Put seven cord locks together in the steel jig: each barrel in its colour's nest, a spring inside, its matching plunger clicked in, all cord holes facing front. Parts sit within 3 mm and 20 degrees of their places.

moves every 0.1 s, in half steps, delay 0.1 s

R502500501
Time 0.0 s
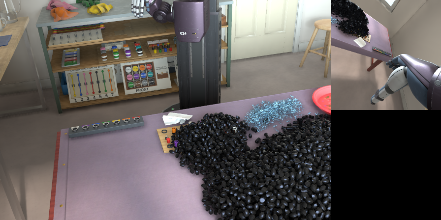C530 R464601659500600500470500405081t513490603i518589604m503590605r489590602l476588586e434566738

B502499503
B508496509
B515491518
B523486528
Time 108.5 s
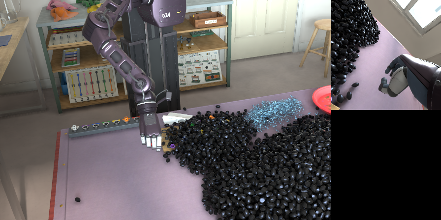C530 R484663478499600500521500402006t515526590i515552592m505536562r492534556l482533550e438583541

R576496519491464505500e535500493
R558498522491460505500e521498496
R546498524491460505500
R542500524494460504500
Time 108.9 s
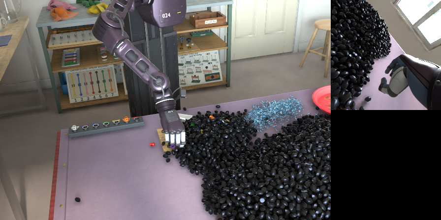C530 R497663482496600493546496411006t515526590i515552592m505536562r492534556l482533550e444582540

R539498525496460505500
R537498525496460505500
R535498526497460503500
R532498527497460503500e504500500
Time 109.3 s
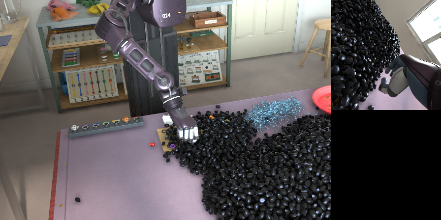C530 R505663486496599489569495428006t515526590i515552592m505536562r492534556l482533550e447581539

R529498528497460503500e504502500
R529500528498460504500e506502501
R529500528499460502500e509504499
R529498528499460502500e502516501
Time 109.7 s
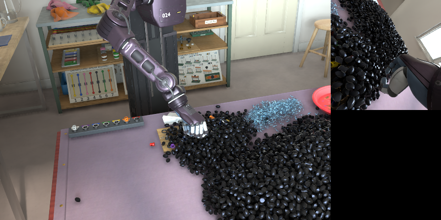C530 R511663491497599487586496450006t515526590i515552592m505536562r492534556l482533550e448582539

R519496521499472502500
R508498512
hold
hold
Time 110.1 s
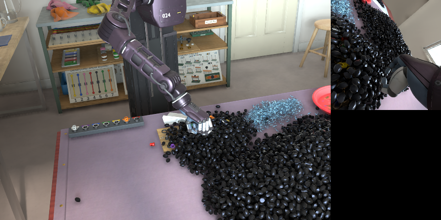C530 R514663493498599486592497461006t515526590i515552592m505536562r492534556l482533550e448583540

hold
hold
hold
R498498506
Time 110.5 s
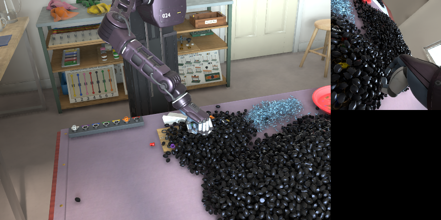C530 R514663493498599487592497461006t515526590i515552592m505536562r492534556l482533550e448583540

hold
hold
hold
R512498514499484502500
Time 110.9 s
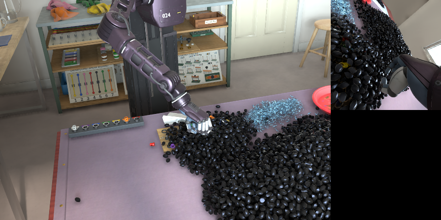C530 R513663494498599486592497461006t515526590i515552592m505536562r492534556l482533550e448583540

R524498525501468503500
R529498534501460503500
R531498535501460503500
R530498537503458503500
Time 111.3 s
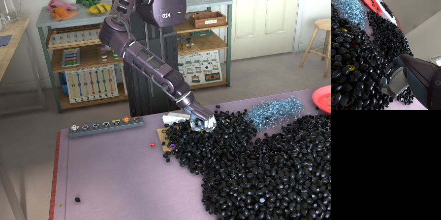C530 R519663499499599487599499484006t515526590i515552592m505536562r492534556l482533550e448588540

R530500537504460502500
R531500539506460502500
R534498543506460502500
R537498546506460502500
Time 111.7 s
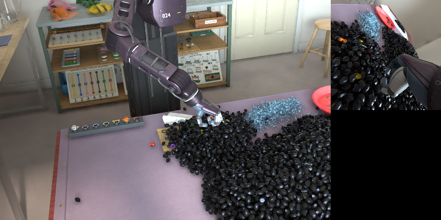C530 R525663507501600490599501512006t515526590i515552592m505536562r492534556l482533550e453592541

R539498551507460503500
R544500560509462504500e550510504
R550504567513464505500e557506509
R553512570513470505500e563512511
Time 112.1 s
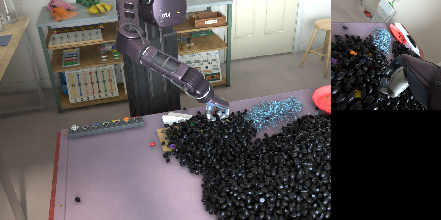C530 R534663518500600497592501538006t515526590i515552592m505536562r492534556l482533550e463595542

R549522569513478505500
R532530546511488505500
R513532521
R502522505
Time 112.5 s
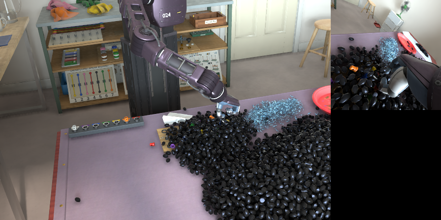C530 R541669528497600504588501548006t515526590i515552592m505536562r492534556l482533550e472599546

hold
R501500503
hold
hold
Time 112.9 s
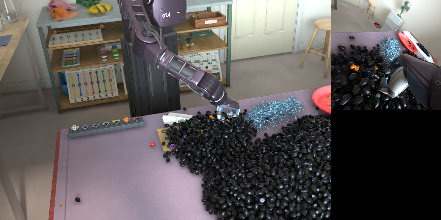C530 R541670528497600504588501548006t515526590i515552592m505536562r492534556l482533550e473600546

hold
hold
hold
hold
hold
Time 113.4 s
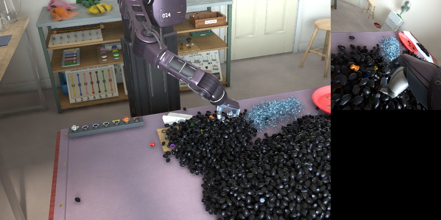C530 R541670528497600504588501548006t515526590i515552592m505536562r492534556l482533550e473600546

hold
R497504503501504498500
R491508505501508498500
R489512506500510500500
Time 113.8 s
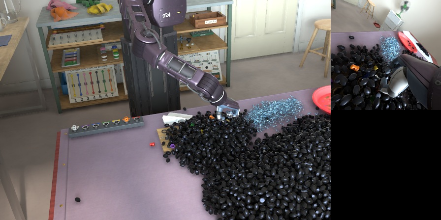C530 R540671528498600505589500545006t515526590i515552592m505536562r492534556l482533550e471600546

R489512506500510500500
R493510506
R497508503
R501508503
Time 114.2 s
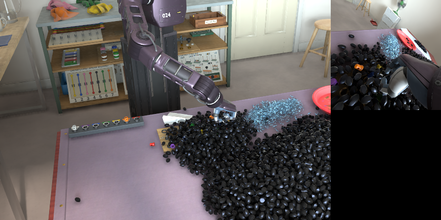C530 R538673529498600505591500542006t515526590i515552592m505536562r492534556l482533550e469602546

R501508503
R501506503
R501506503
R501504503
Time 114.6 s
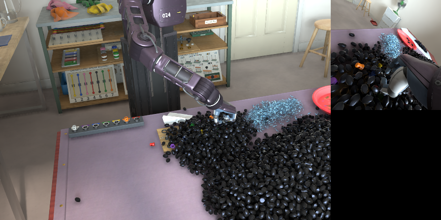C530 R539675529498600505591500542006t515526590i515552591m505536562r492534556l482533550e469603546

Ri500501500
hold
hold
R501502503t500504500i500496501
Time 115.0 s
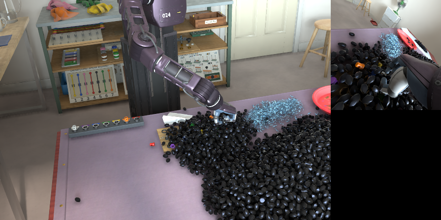C530 R539675529498600505591500542006t515526590i515553591m505536563r492534556l482533550e470603547

R503502503499502502500t500505500
R505502504i500495500
R507502505t500503500i501495500
Rt500502500i501495500
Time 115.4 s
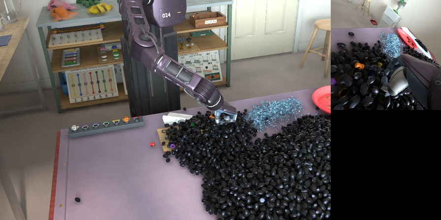C530 R539676529497600505591500541000t515531590i515547592m505536563r492534556l482533550e470603547

Rt500502500i501495500
Rt500500499i500499499
Rt500503498i500497498m500500498r500500498l501500499
Ri500497498m500500497l501500498
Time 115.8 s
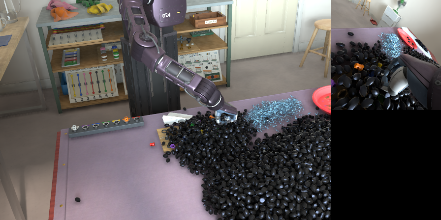C530 R539676529497600505591500541000t514531590i516545592m505536562r492534556l482533549e471603547

Rr500500497
Rm500500497l500500498
Rr500500498
Rr500501498
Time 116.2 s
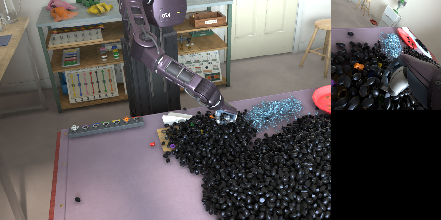C530 R539676529497600505591500541000t514531590i516545592m505536558r492534553l482533547e471603547

hold
R499498502
R499496502
R501492503t501502499
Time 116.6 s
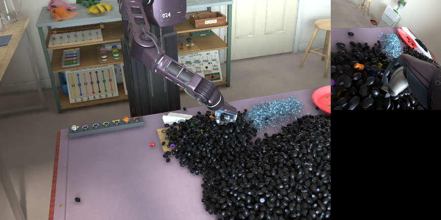C530 R539676529497600505591500541000t514531590i516545592m505536558r492535551l482533547e470603547

R501490503
R501488503
R501486503r500500501
hold
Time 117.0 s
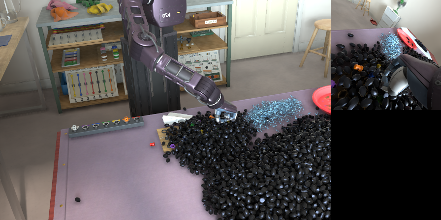C530 R539673529497600505591500541000t515530591i516545592m505536558r492534552l482533547e469602546

Rm500500501
hold
hold
hold
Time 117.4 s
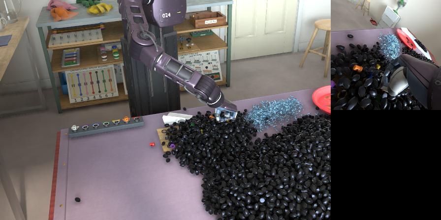C530 R539673529497600505591500541000t515530591i516545592m506536559r492534552l482533547e469602546

hold
hold
hold
hold
hold
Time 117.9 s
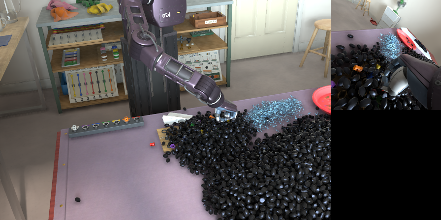C530 R539673529497600505591500541000t515530591i516545592m506536559r492534552l482533547e469602546

hold
hold
hold
hold
